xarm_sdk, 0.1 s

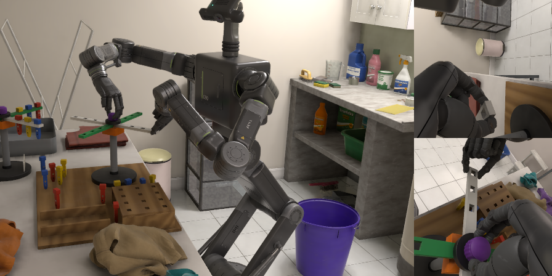R 423 -127 1066, 0 -1 -100, -23 97 -1, 27, tips 14 26 124, 24 67 125, 6 68 125, -10 40 61, -21 40 55. L 320 23 1033, 32 -48 -82, 83 56 0, 8, tips 15 -31 124, 16 -63 126, 7 -45 62, -10 -43 56, -22 -42 51. Base. Camera 1043 1523 1542, -51 -81 -30, -85 52 4
right.set_servo_cartesian([422.8, -127.1, 1066.1, -179.5, -0.4, -166.5])
right.set_gripper_position(237)
right.move_thumb(14.4, 25.7, 124.0)
right.move_index(24.0, 67.4, 125.3)
right.move_middle(6.1, 67.7, 125.1)
right.move_ring(-10.1, 40.3, 61.5)
right.move_little(-21.1, 39.7, 55.2)
left.set_servo_cartesian([319.8, 23.1, 1033.0, -180.0, 35.3, 124.2])
left.set_gripper_position(73)
left.move_thumb(15.4, -31.0, 124.2)
left.move_index(15.9, -63.4, 125.5)
left.move_middle(6.7, -45.1, 62.3)
left.move_ring(-10.0, -43.3, 56.1)
left.move_little(-21.9, -41.7, 51.0)
base.move(0.0, 0.0, 0.0)

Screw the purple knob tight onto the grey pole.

right.set_servo_cartesian([423.6, -127.4, 1066.1, -179.5, -0.4, -193.5])
right.set_gripper_position(104)
right.move_thumb(17.4, 44.8, 118.2)
right.move_index(22.4, 55.8, 121.9)
right.move_middle(5.7, 57.6, 121.5)
right.move_ring(-10.1, 41.3, 58.5)
right.move_little(-21.1, 40.7, 53.2)
left.set_servo_cartesian([319.9, 23.1, 1032.8, -180.0, 35.3, 124.2])
left.set_gripper_position(0)
left.move_thumb(16.3, -42.3, 121.2)
left.move_index(17.4, -52.1, 122.3)
left.move_middle(6.7, -45.1, 62.2)
left.move_ring(-10.1, -43.6, 56.1)
left.move_little(-21.5, -41.7, 50.9)
base.move(0.0, -0.1, 0.0)
